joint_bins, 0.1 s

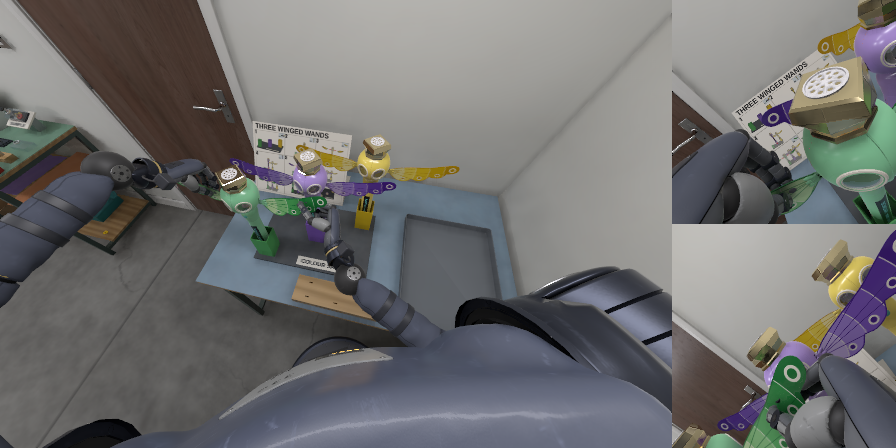R joints -11 12 -34 114 -79 -28 168, 485 -34 344, 70 71 4, 71 -71 7, 0, tips 22 45 122, 23 55 126, 7 49 124, -10 43 56, -22 42 51. L joints 62 50 -66 89 81 -47 -2, 616 198 332, 2 -17 -99, -80 58 -12, 0, tips 9 -42 123, 20 -53 125, 4 -52 125, -13 -51 122, -30 -52 109. Torso joints 872. Base. Head -16 57. Camera 117 -20 810, 52 -15 -84, -28 -96 0

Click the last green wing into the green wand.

127 128 128 128 126 128 129 0 128 128 128 128 128 128 128 129 129 128 128 128 128 128 128 128 128 128 128 128 128 127 0 128 128 128 128 127 128 128 128 128 128 128 128 128 128 128 128 128 128 128 128 128
